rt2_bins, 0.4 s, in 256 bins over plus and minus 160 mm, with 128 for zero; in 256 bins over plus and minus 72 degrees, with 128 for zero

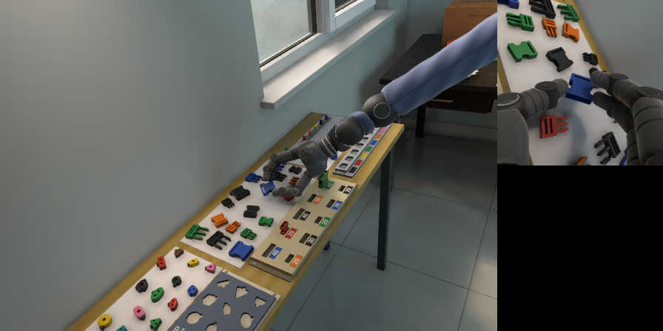R 811 -344 64, 70 50 -51, 71 -47 52, 30, tips 0 -27 176, 15 22 177, -15 28 178. Base. Camera 304 387 691, 53 -66 -53, -83 -54 -16

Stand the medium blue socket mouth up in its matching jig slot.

0 78 119 133 56 128 174 230 128 128 128 128 128 128 128 128 128 128 128 128
